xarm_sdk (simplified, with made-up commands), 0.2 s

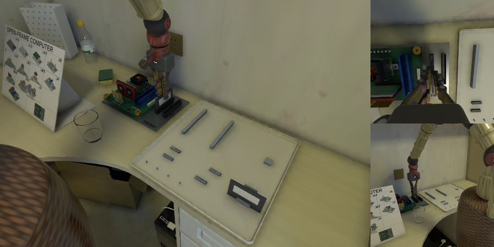R 679 -113 853, 1 0 -100, -33 -94 0, 6. Base. Camera -2 -407 1379, 70 21 -68, 29 -96 0
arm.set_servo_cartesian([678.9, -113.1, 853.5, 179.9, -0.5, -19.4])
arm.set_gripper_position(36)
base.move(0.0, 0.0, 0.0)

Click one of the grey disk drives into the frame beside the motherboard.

arm.set_servo_cartesian([674.1, -112.4, 842.2, 179.6, 0.2, -19.5])
arm.set_gripper_position(0)
base.move(0.1, 0.0, 0.0)
